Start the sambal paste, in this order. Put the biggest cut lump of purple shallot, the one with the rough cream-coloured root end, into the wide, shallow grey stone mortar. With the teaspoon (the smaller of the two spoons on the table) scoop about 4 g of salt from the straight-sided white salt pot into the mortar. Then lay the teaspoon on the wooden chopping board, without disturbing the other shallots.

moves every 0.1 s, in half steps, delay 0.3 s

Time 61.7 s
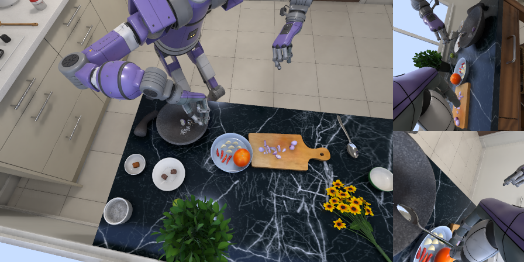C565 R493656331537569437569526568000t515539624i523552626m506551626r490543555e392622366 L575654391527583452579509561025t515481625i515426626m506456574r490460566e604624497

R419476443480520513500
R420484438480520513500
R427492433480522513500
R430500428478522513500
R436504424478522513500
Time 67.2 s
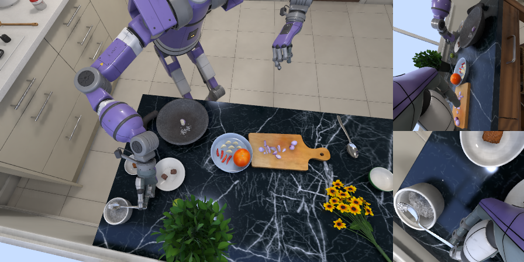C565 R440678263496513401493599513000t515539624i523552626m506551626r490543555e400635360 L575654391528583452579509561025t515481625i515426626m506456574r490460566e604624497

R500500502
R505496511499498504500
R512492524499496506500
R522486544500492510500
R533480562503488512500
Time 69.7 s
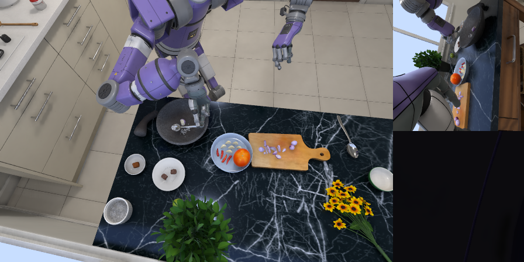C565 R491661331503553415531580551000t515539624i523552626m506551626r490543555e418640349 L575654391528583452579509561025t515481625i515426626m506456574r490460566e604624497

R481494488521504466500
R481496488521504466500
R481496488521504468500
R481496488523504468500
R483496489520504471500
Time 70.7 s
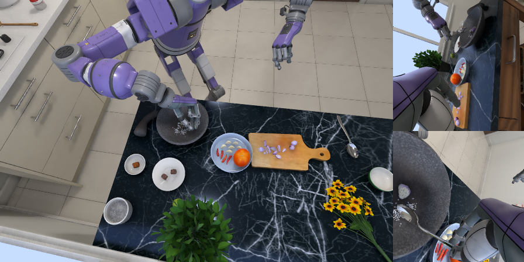C565 R485659328532573439569527568000t515539624i523552626m506551626r490543555e389617370 L575654391527583452579509561025t515481625i515426626m506456574r490460566e604624497

R500500500500500500500
R500500500
hold
hold
hold
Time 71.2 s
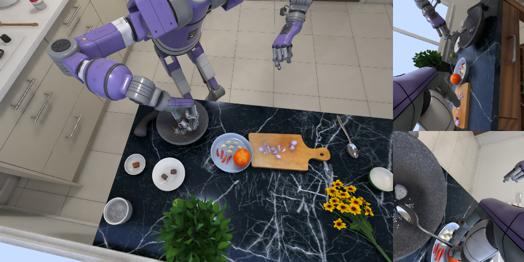C565 R484659327535573441571521568000t515539624i523552626m506551626r490543555e388614372 L575654391527583452579509561025t515481625i515426626m506456574r490460566e604624497

R502490500
R506478501
R517466504500498502500
R530458507499496504500
R550462511496492511500
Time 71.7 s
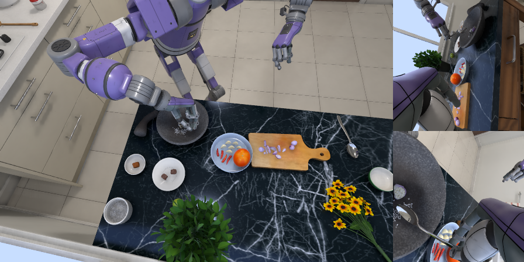C565 R485658327535573441571521568000t515539624i523552626m506551626r490543555e388614372 L575654391528583452579509561025t515481625i515426626m506456574r490460566e604624497

R571472515495488515500
R592488518493484522500
R605500521492480527500
R612506524490478529500
R614510521490478529500
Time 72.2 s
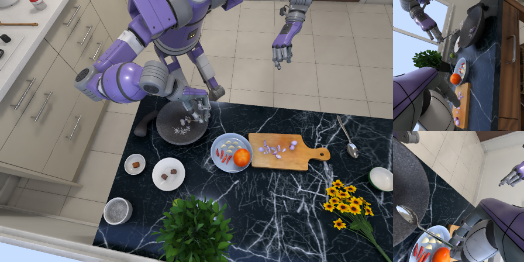C565 R497649330533574442563528572000t515539624i523552626m506551626r490543555e401633358 L575654391528583452579509561025t515481625i515426626m506456574r490460566e604624497

R612514515490478529500
R613518511492478528500t500511497
R612524503492478527500
R608528498492478527500
R607534492490478527500
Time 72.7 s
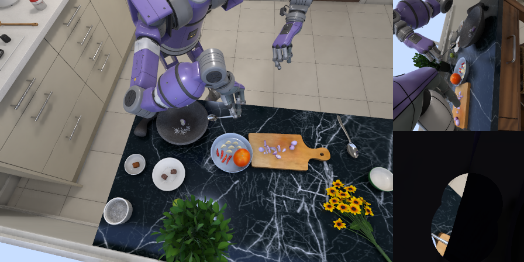C565 R523652335525577442541546579000t515539624i523552626m506551626r490543555e443640342 L575654391528583452579509561025t515481625i515426626m506456574r490460566e604624497

R604538488491478525500
R601544485491478525500
R596550482493480524500e608456551
R582554483494484520500e595460556
R562554484493486514500e581484557
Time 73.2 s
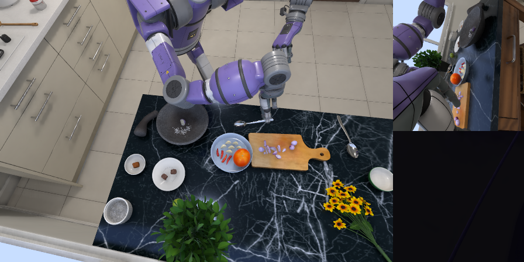C565 R555661333516579441508559580000t515539625i523552626m506551626r490543555e478634346 L575654391528583452579509561025t515481625i515426626m506456574r490460566e604624497

R539554491495490507500e553506543
R519550496e525510521
R507538496500498500500e508508508
R503524497e498504502
hold
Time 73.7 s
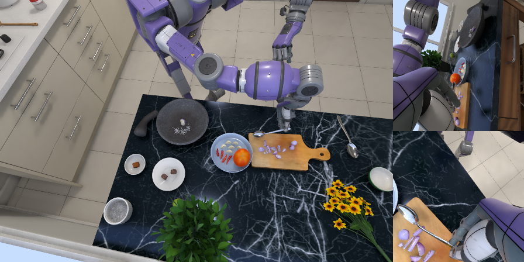C565 R571673330511578438489563577000t515539625i523552626m506551626r490543555e503627360 L575654391528583452579509561025t515481625i515426626m506456574r490460566e604624497

hold
hold
hold
R500504500
R500508498500502500500
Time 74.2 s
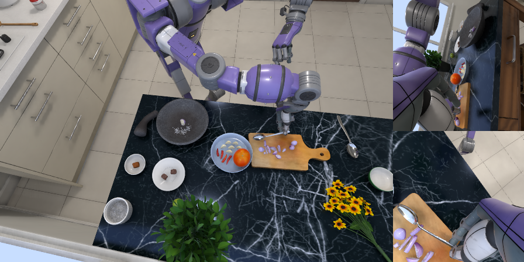C565 R572678329512578438489563577000t515539625i523552626m506551626r490543555e504628361 L575654391528583452579509561025t515481625i515426626m506456574r490460566e604624497

R499512496498504502500e508496506
R501516496499506504500e511494514
R501518496500506502500e517498512
R501520496500504502500t501511496e513504513
R501514496e512504509
R500512498500502502500
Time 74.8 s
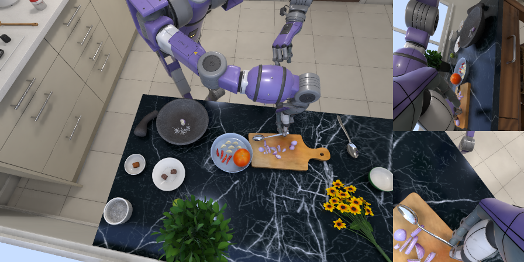C565 R572681329509578438490563577000t515539625i523552626m506551626r490543555e505628363 L575654391528583452579509561025t515481625i515426626m506456574r490460566e604624497

R500506500
R500504500
hold
hold
hold
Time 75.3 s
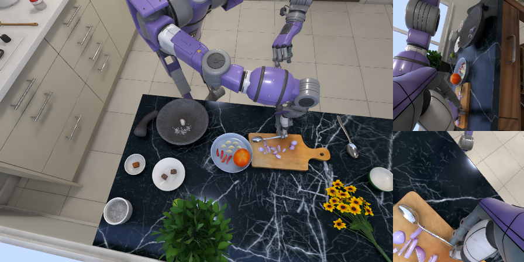C565 R572684328506578438491562578000t515539624i523552626m506551626r490543555e508629365 L575654391528583452579509561025t515481625i515426626m506456574r490460566e604624497

Rt500506498i499497499m500497499
Rt499500500i500499500m500499500
Rt500499500i500501500m500501500
Rt500498500i500502500m500502500
Rt500498500i500503500m500503500
Rt500498500i500503500m500503500
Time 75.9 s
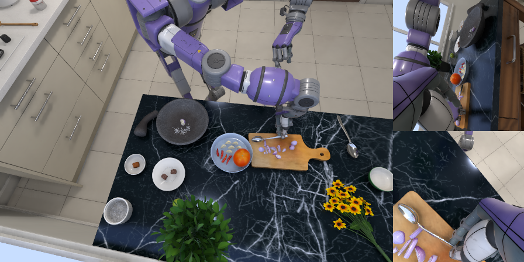C565 R572685328506578438491562578000t515538625i523553626m507551626r490543555e508629365 L575654391528583452579509561025t515481625i515426626m506456574r490460566e604624497

Rt500492500i500509500m500510500r500498504
Rm500509499r500499505
Rt500496500r500499506
Rr500499506
Rr500499505
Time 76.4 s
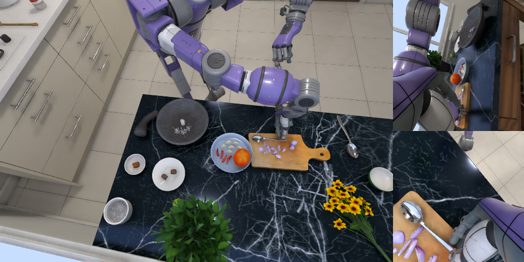C565 R572685328506578438491562578011t515533625i523559626m507558626r490542557e508629365 L575654391528583452579509561025t515481625i515426626m506456574r490460566e604624497

Rr500499504
hold
hold
hold
hold
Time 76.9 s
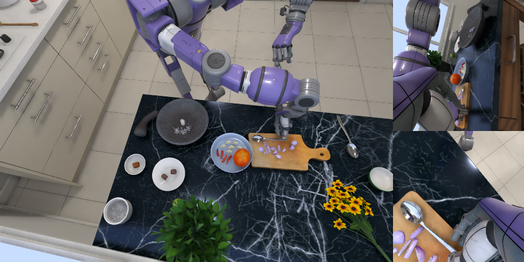C565 R572685328506578438491562578018t515530625i523563626m507563625r490540566e508629365 L575654391528583452579509561025t515481625i515426626m506456574r490460566e604624497

hold
R500498500
R500496502
R501494504
R499492506
R498486509
R498478509
R499466513
R495454515e484470485
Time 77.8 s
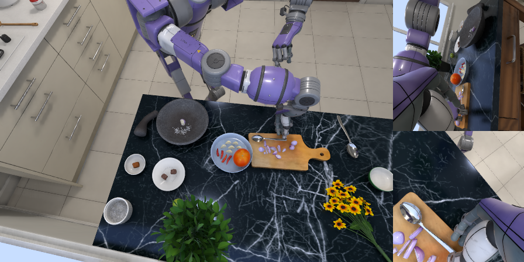C565 R572684329506578438491562578018t515530625i523563626m507563625r490540566e507628365 L575654391528583452579509561025t515481625i515426626m506456574r490460566e604624497

R488442517e481464478
R478432519e469464472
R468428522e462466468
R462430521
R459436520
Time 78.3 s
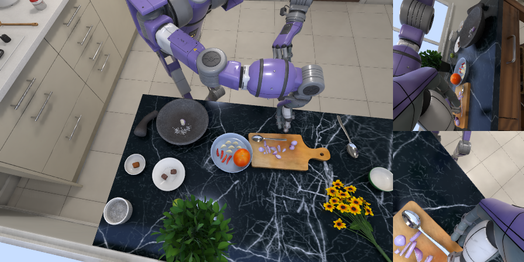C565 R571673332506578438491563577018t515530625i523563626m507563625r490540566e503623361 L575654391527583452579509561025t515481625i515426626m506456574r490460566e604624497

R467448516
R477464509
R489482505
hold
hold
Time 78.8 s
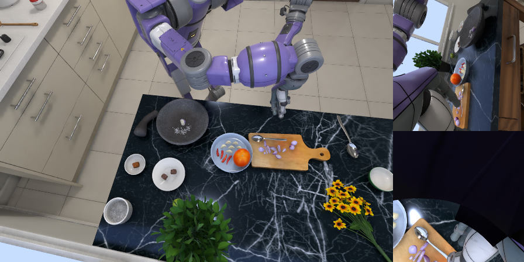C565 R562657337507578438491563577018t515530625i523563626m507563625r490540566e493615353 L575654391527583452579509561025t515481625i515426626m506456574r490460566e604624497

R500500500
hold
hold
hold
hold
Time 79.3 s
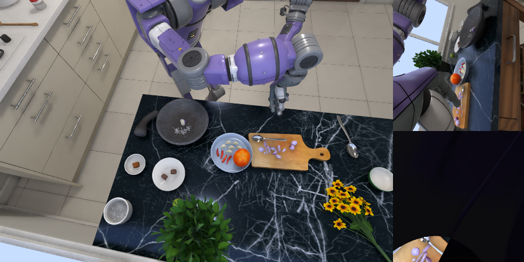C565 R560654338506578438491562578018t515530625i523563626m507563625r490540566e492614353 L575654391527583452579509561025t515481625i515426626m506456574r490460566e604624497

hold
hold
hold
hold
hold
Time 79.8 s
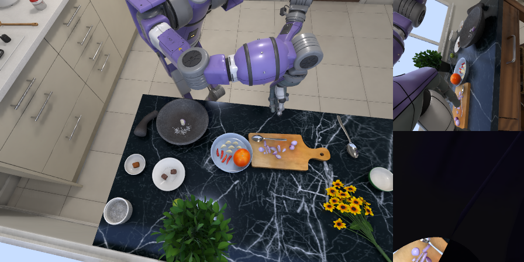C565 R560654338506578438491562578018t515530625i523563626m507563625r490540566e492614353 L575654391528583452579509561025t515481625i515426626m506456574r490460566e604624497

done
